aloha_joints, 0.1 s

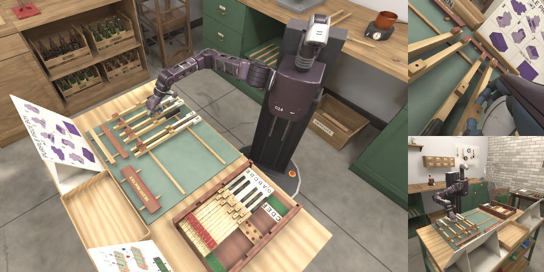R joints 117 118 -114 96 75 -54 5, 296 -593 47, 0 0 -100, 91 -41 0, 11, tips 14 22 91, 15 54 92, 6 36 57, -8 33 51, -18 33 46. Torso joints 561. Base. Camera 967 8 967, -56 -27 -78, -44 90 0
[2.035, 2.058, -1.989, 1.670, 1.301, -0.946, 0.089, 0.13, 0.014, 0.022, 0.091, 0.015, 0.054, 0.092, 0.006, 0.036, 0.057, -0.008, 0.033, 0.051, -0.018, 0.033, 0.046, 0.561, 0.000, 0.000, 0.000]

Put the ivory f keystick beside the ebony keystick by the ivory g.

[2.021, 2.048, -1.883, 1.703, 1.312, -1.046, 0.106, 0.00, 0.014, 0.026, 0.089, 0.016, 0.049, 0.090, 0.006, 0.036, 0.055, -0.008, 0.034, 0.049, -0.018, 0.034, 0.045, 0.562, 0.000, 0.000, 0.000]
